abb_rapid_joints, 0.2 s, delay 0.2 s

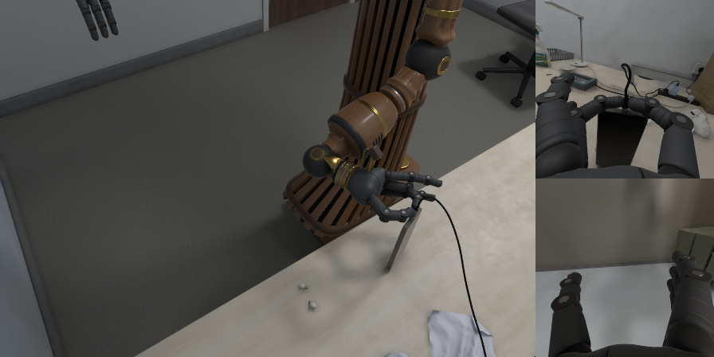R joints 53 0 61 0 -114 -90, 699 -236 364, 0 0 -100, 0 100 0, 126, tips 0 -75 145, 23 74 147, 0 74 147, -23 74 147. L joints 1 7 69 -79 -106 -154, 340 519 182, -32 95 4, 94 31 10, 5, tips 0 14 129, 23 -77 145, 0 -9 131, -23 -81 144. Torso joints 915. Camera 873 791 849, -37 -56 -74, -84 55 0
T_ROB_R: MoveAbsJ [52.8,0.0,61.5,0.0,-114.3,-90.0], vmax, fine, tool0;
T_ROB_R: g_MoveTo 126.1;
T_ROB_R: Set_thumb [0.0,-75.3,145.1];
T_ROB_R: Set_index [23.0,73.6,146.7];
T_ROB_R: Set_middle [0.0,73.6,146.7];
T_ROB_R: Set_ring [-23.0,73.6,146.7];
T_ROB_L: MoveAbsJ [0.5,6.9,68.9,-79.0,-105.5,-153.5], vmax, fine, tool0;
T_ROB_L: g_MoveTo 5.2;
T_ROB_L: Set_thumb [0.0,13.5,129.2];
T_ROB_L: Set_index [23.0,-77.1,145.3];
T_ROB_L: Set_middle [0.0,-9.4,131.1];
T_ROB_L: Set_ring [-23.0,-81.3,144.0];
Set_torso [915.4];

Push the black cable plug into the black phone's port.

T_ROB_L: MoveAbsJ [0.5,6.9,68.8,-79.0,-105.5,-153.4], vmax, fine, tool0;
T_ROB_L: g_MoveTo 0.0;
T_ROB_L: Set_thumb [0.0,-1.4,119.2];
T_ROB_L: Set_index [23.0,-77.1,145.4];
T_ROB_L: Set_middle [0.0,11.9,115.7];
T_ROB_L: Set_ring [-23.0,-77.6,145.0];
